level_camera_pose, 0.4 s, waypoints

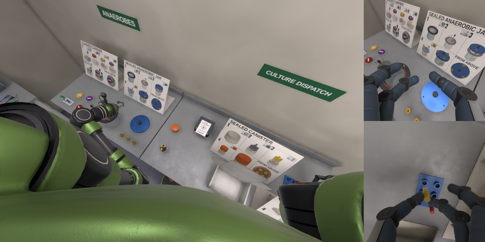R 770 860 11, 0 100 -1, -21 -1 -98, 23, tips 0 -9 144, 12 49 146, -12 13 145. L -388 640 439, -16 62 77, 99 10 13, 33, tips 0 17 145, 12 -49 146, -12 -16 147. Base. Camera 1789, 0 89 45, 100 0 0
R693715253500600499479499402023t500500500i500500500m500500500 L403660360484562577599510513033t500500500i500500500m500500500 B500500500

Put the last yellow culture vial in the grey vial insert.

R659699259514599509505509401009t500504498m500494498 Lt500499500m500501500
